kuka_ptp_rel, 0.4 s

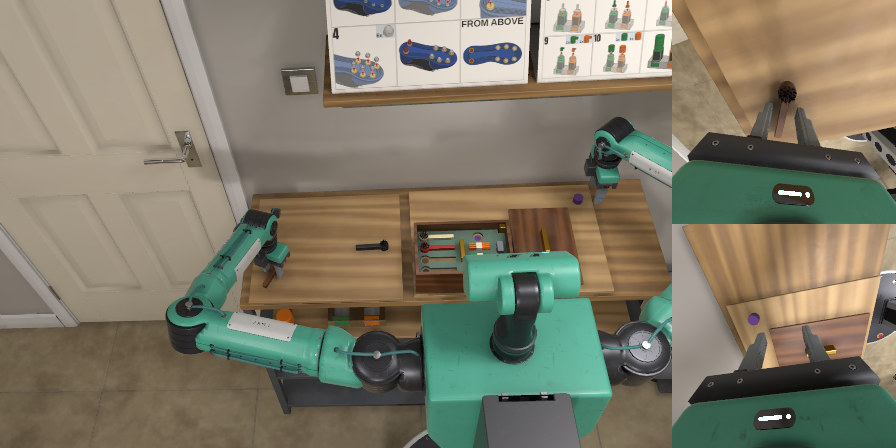R joints 102 51 -104 92 -83 85 -50, 634 -330 157, 0 0 -100, -100 2 0, 53. L joints 104 79 -121 99 90 -72 -7, 507 541 37, 0 0 -100, -45 -89 0, 34. Torso joints 588. Base. Camera -534 214 1637, 59 8 -80, 1 -100 -9

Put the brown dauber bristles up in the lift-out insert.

L: PTP_REL {A1 -0.39, A2 -0.24, A3 -0.06, A4 -0.35, A5 0.08, A6 0.39, A7 -0.15}
L: GRIP(0.0)
